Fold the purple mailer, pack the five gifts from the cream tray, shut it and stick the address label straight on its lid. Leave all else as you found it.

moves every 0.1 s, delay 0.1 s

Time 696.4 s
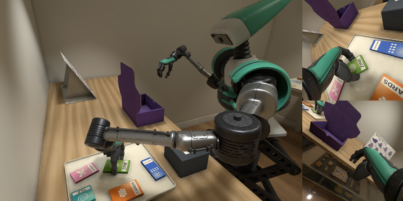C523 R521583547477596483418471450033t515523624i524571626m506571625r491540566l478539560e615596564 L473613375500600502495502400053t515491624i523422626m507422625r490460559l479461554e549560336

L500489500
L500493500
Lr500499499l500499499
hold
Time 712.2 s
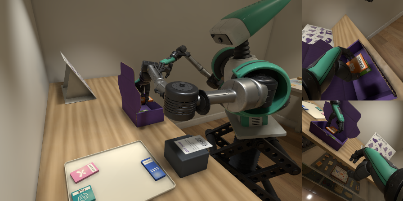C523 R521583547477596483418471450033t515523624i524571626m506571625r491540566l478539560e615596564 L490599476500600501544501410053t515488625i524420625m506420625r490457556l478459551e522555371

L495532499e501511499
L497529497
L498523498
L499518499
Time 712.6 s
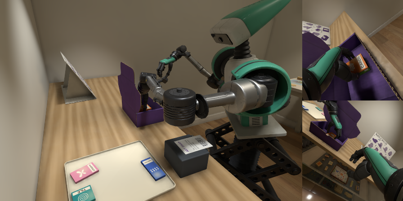C523 R521583547477596483418471450033t515523624i524571626m506571625r491540566l478539560e615596564 L489610475500600501544501410053t515488625i524420625m506420625r490457556l478459551e522559371

L500514499
L500508499
hold
hold
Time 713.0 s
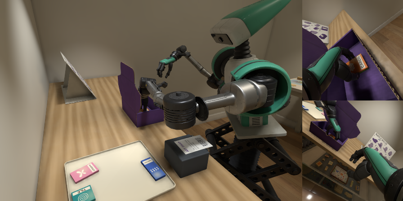C523 R521583547477596483418471450033t515523624i524571626m506571625r491540566l478539560e615596564 L489613475499600501544502410053t515488625i524420625m506420625r490457556l478459551e523561371

hold
L500503500
L500504500
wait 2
Lt501493500i499503500m500504500
L500503499t500499500i500500501m500500501
Lt500501500i500499500m500499500
Lt500501500i500498500m500498500
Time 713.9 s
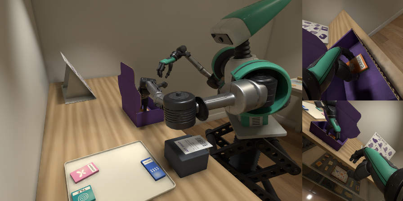C523 R521583547477596483418471450033t515523624i524571626m506571625r491540566l478539560e615596564 L489614475499600501544502410056t515489625i524418626m506418626r490457556l478459551e523561372

Lt500502500i500498499m500498499
Lt500503500i500497500m500497500
Lt500507500i500494500m500494500r500502503l500500502
Lt500505500r500503504l500501503
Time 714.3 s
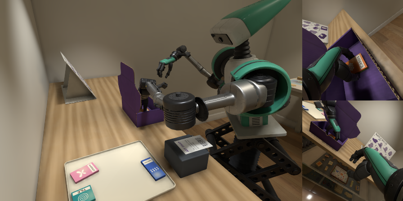C523 R521583547477596483418471450033t515523624i524571626m506571625r491540566l478539560e615596564 L489614475499600501544502410061t515492625i524416625m506416625r490457556l478459551e523561371

Lt500502500r500502506l501502506
Ll500501503
L500498500
L500497500r500500502l500500502
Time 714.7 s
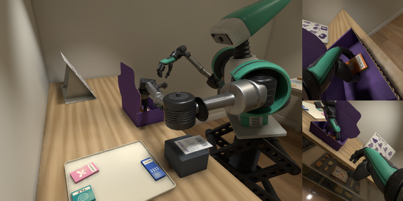C523 R521583547477596483418471450033t515523624i524571626m506571625r491540566l478539560e615596564 L489614475499600501544502410069t515495625i524412625m506412625r490460562l478460556e523561371

L501491500r500500502
L501481500r500500502
L502469501r500500502l501500502
L503458502r500500502e499480500
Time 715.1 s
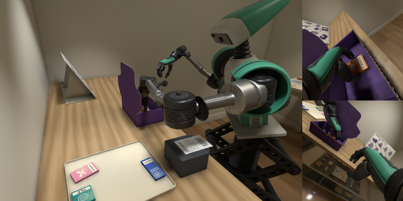C523 R521583547477596483418471450033t515523624i524571626m506571625r491540566l478539560e615596564 L489608475499600501544502410068t515495625i524412625m506412625r490460564l478460558e522558371

L507456496e501478495
L513463486
L519475474500499500500
L523487462
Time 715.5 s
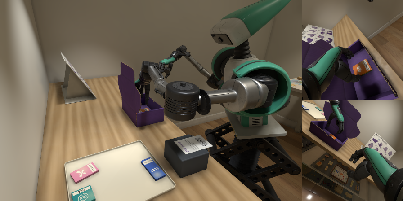C523 R521583547477596483418471450033t515523624i524571626m506571625r491540566l478539560e615596564 L493592472499600501544502410069t515495625i524412625m506411625r490460566l479460559e525551365

L526494454
L528497452500499499500
L528497452
L527498452
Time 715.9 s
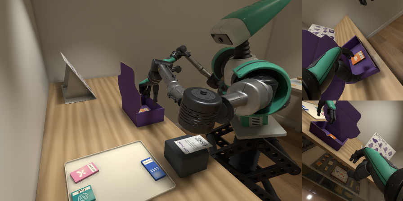C523 R521583547477596483418471450033t515523624i524571626m506571625r491540566l478539560e615596564 L504589452498600502546503411069t515495625i524412625m506411625r490459566l479460559e537552345

L523498451499499499500
L518498450499498499500
L509499449500497499500
L500501447500496499500
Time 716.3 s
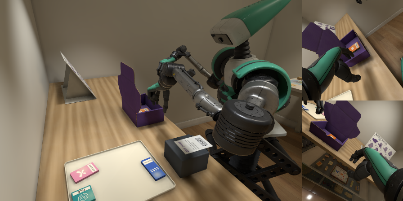C523 R521583547477596483418471450033t515523624i524571626m506571625r491540566l478539560e615596564 L513588431498600502547503412069t515495625i524412625m506411625r490459566l479460559e558553329

L494502447499496499500
L491503449499496499500
L483503454499495499500
L473503459499495499500
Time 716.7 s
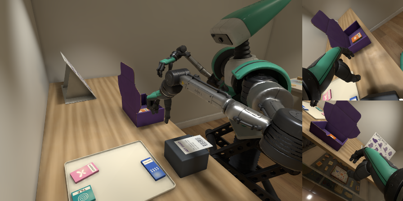C523 R521583547476596483418471450033t515523624i524571626m506571625r491540566l478539560e615596564 L509589407499600502554502416069t515495625i524412625m506411625r490459566l479460559e576552323

L464504464499496500500
L457504468499497500500
L454504471499497500500
L453504472499496500500
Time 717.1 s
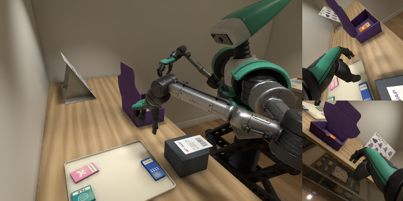C523 R521583547477596483418471450033t515523624i524571626m506571625r491540566l478539560e615596564 L491590393499600502558502418069t515495625i524412625m506411625r490459566l479460559e572553324

L453504472499496501500
L453504472500496501500e476501508
L453504471500496501500e473499511
L453504471499496501500e472499513
